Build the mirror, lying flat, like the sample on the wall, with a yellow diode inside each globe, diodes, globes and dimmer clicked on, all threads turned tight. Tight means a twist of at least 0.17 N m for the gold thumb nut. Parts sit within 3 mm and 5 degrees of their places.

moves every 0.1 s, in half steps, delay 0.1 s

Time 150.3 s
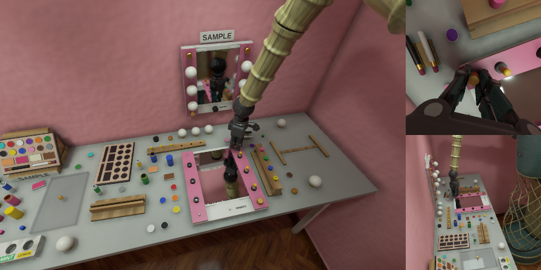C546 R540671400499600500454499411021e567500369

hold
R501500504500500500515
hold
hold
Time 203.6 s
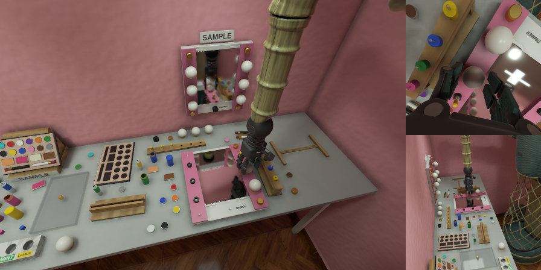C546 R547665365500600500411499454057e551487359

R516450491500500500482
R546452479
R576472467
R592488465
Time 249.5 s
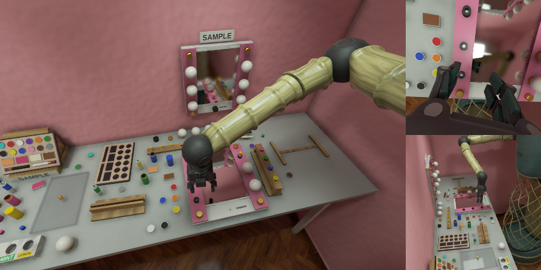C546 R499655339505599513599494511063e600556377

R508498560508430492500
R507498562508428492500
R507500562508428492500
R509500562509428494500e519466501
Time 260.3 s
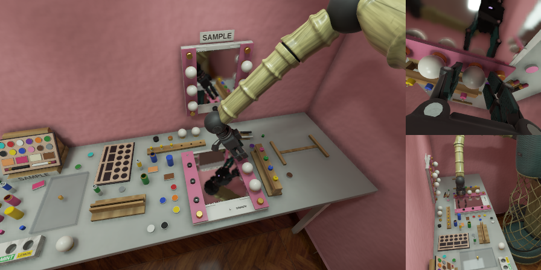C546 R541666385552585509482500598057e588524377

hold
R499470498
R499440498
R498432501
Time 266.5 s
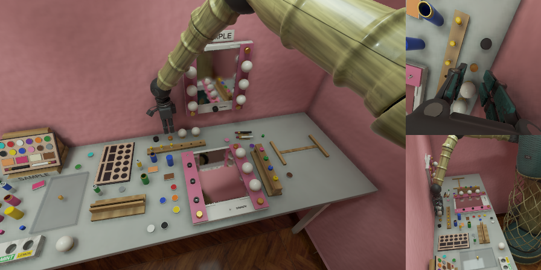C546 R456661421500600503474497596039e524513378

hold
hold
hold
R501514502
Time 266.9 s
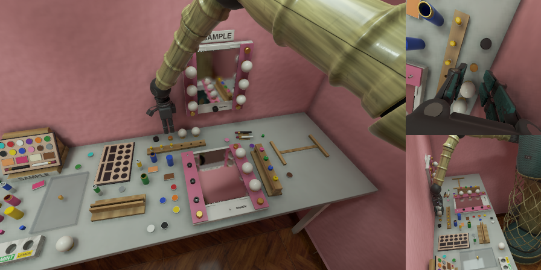C546 R456661421500600503474497596039e518511374

R499530504502500501500e509532512
R499532504e512534513
R499522504e511524509
R499514502e510518508
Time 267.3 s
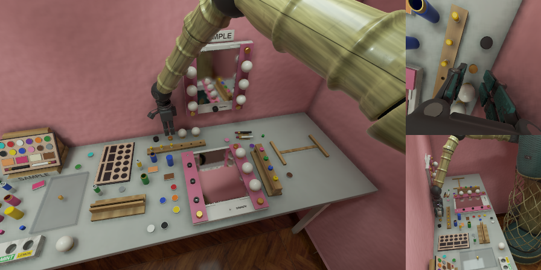C546 R456666422500600504474496596039e519516376

R500512500e513518509
R498506501e508512506
Re502504501
R500500500
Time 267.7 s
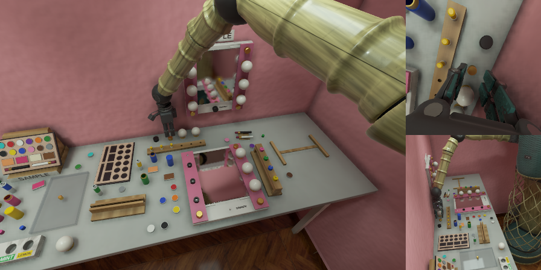C546 R455669422499600504474496596039e521520378

hold
hold
R499516496
R500534494
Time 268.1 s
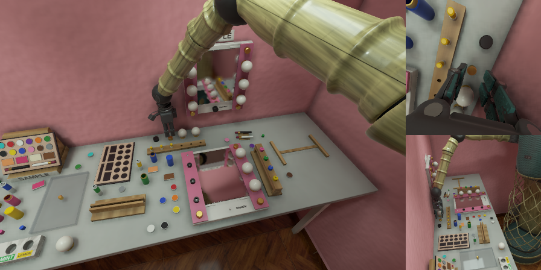C546 R455669423499600504474496596039e521520378

R500540494
R499532496
R499528498
R498522499
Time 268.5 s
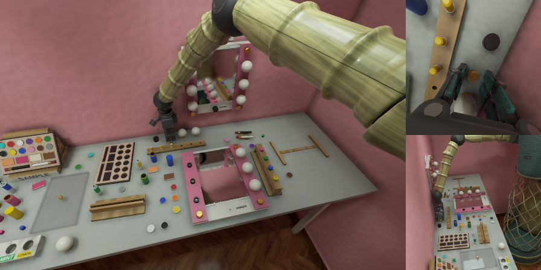C546 R455677422500600504474496596039e520526378

R499512498
R500502500
hold
R501498498500500500462
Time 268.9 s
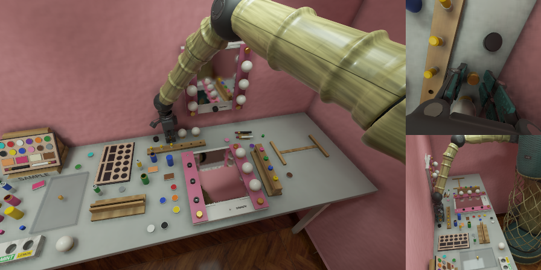C546 R455680422499600504474496596038e519529378

Re495496497
hold
hold
R500500500
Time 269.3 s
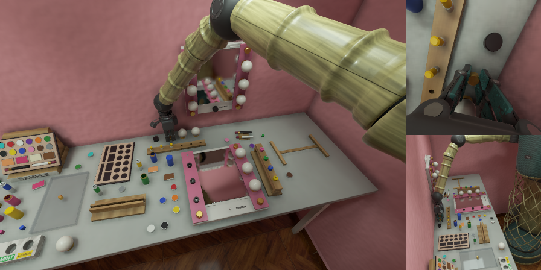C546 R455680422499600504474496596021e519528377

hold
hold
R499470498
R501438496
R500412494e516424498
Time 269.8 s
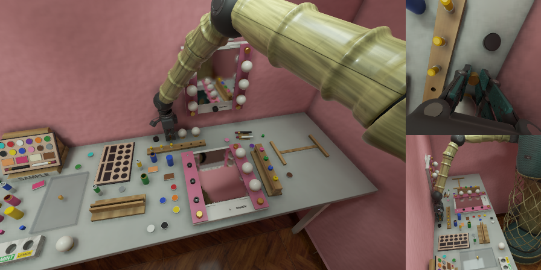C546 R455676422499600504474496596021e519527378

R505410488500498500500e520422497
R512422482500486500500e524428498
R518444474498470499500
R521466471498452499500
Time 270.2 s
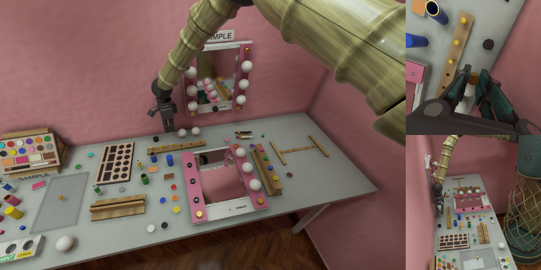C546 R457658419498600504467495594021e524510377

R523480471499438498500
R523490469499430498500e539486512
R526494466499430498500e537492513
R527496462499430498500e541494514
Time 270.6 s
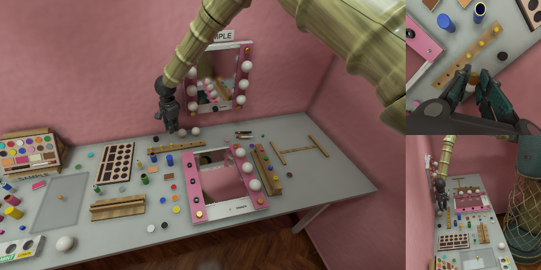C546 R462655412498600503427497569021e533504379

R529498461499430498500e541498514
R531500461499430498500e539498512
R531500461498432499500e541498512
R529500461498432499500e538498510
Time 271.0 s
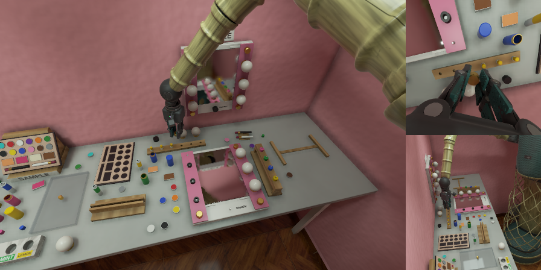C546 R469654404498600502403498522021e541503382

R529500461499430498500
R529500463499430498500
R527502464499430498500
R526508468499432498500e525508508
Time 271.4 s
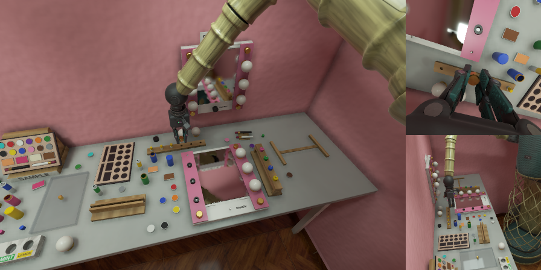C546 R475654396498600500404499470021e549503384

R521512471499434498500e516508506
R516514477499448498500
R514518482499464498500
R510526485500482500500
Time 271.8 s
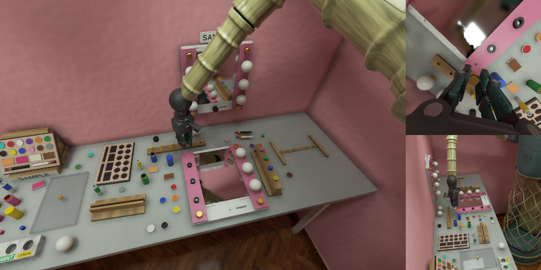C546 R479657391500600500426500433021e554504385

R509534487500494500500
R506534492
R503528495
R499518498
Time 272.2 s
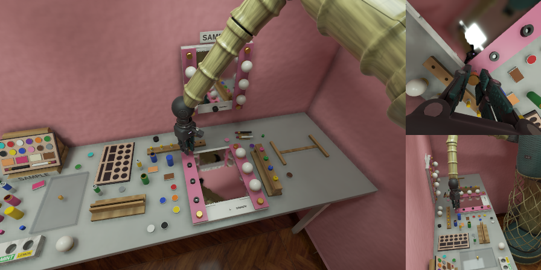C546 R481664389500600500430500429021e552509386

R499512498
R501508498
hold
hold
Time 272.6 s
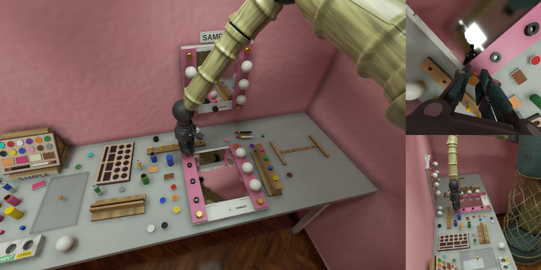C546 R481667388500600500430500429021e551511386

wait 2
Re509508504
R499500498e534524511
Re552540517
Re554544516
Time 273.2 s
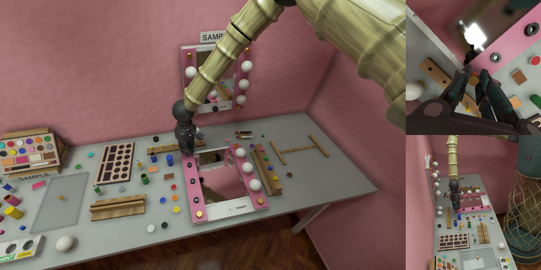C546 R481667388500600500430500429021e554513387

Re554546514
Re553548512
Re553550511
Re546552508
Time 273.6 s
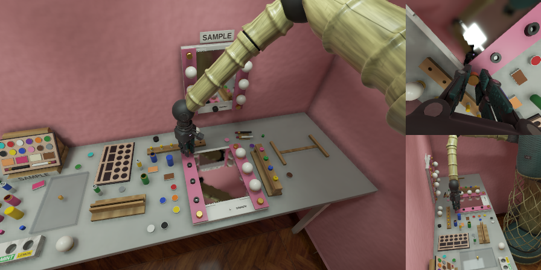C546 R481667388500600500430500429021e565523390

Re547548506
Re545548504
Re540550503
hold
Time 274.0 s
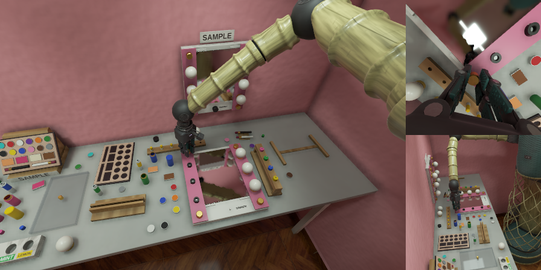C546 R481667388500600500430500429021e575534392

hold
hold
hold
R499508496
